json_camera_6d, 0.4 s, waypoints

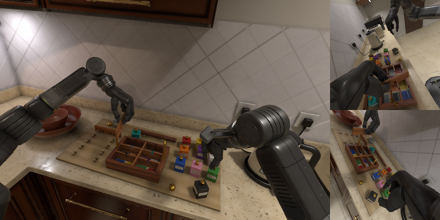R 130 149 506, -9 87 49, -24 -49 84, 16, tips 15 25 124, 15 68 126, 6 43 75, -10 40 66, -21 39 60. L -168 42 670, -5 97 24, -100 -6 3, 3, tips 14 -37 124, 21 -54 125, 4 -54 125, -10 -40 66, -22 -39 60. Base. Camera 588, 8 -87 -49
{"right": {"position": [0.130, 0.149, 0.506], "rotation": [-0.966, 0.046, -0.254, -0.243, -0.491, 0.836], "gripper": 0.016, "thumb": [0.015, 0.025, 0.124], "index": [0.015, 0.068, 0.126], "middle": [0.006, 0.043, 0.075], "ring": [-0.010, 0.040, 0.066], "little": [-0.021, 0.039, 0.060]}, "left": {"position": [-0.168, 0.042, 0.670], "rotation": [-0.045, 0.233, -0.971, -0.998, -0.057, 0.032], "gripper": 0.003, "thumb": [0.014, -0.037, 0.124], "index": [0.021, -0.054, 0.125], "middle": [0.004, -0.054, 0.125], "ring": [-0.010, -0.040, 0.066], "little": [-0.022, -0.039, 0.060]}, "base": [0.000, 0.000, 0.000]}

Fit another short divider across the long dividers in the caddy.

{"right": {"position": [0.131, 0.149, 0.506], "rotation": [-0.966, 0.045, -0.255, -0.243, -0.491, 0.836], "gripper": 0.015, "thumb": [0.016, 0.026, 0.124], "index": [0.015, 0.069, 0.125], "middle": [0.007, 0.043, 0.074], "ring": [-0.010, 0.040, 0.067], "little": [-0.021, 0.039, 0.059]}, "left": {"position": [-0.146, 0.095, 0.702], "rotation": [-0.238, 0.205, -0.949, -0.966, -0.150, 0.209], "gripper": 0.000, "thumb": [0.014, -0.041, 0.123], "index": [0.021, -0.052, 0.124], "middle": [0.004, -0.052, 0.123], "ring": [-0.010, -0.040, 0.066], "little": [-0.021, -0.039, 0.060]}, "base": [-0.001, 0.000, 0.000]}
